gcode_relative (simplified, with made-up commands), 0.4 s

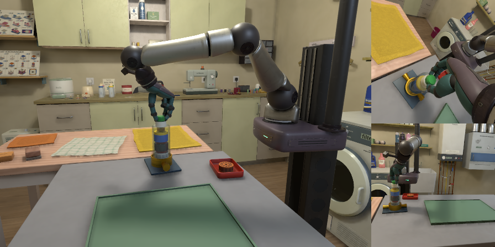R 558 70 1014, 1 0 -100, -80 -60 0, 23, tips 15 27 124, 24 67 125, 6 65 125, -10 43 56, -22 41 51. Base. Camera 549 941 1187, -9 -97 -22, -100 10 0

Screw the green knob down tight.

G91 G1 X-0.7 Y1.1 Z0.0 A0.0 B-0.1 C-0.2 S8.1
M100 (thumb) -1.6 -1.0 1.2
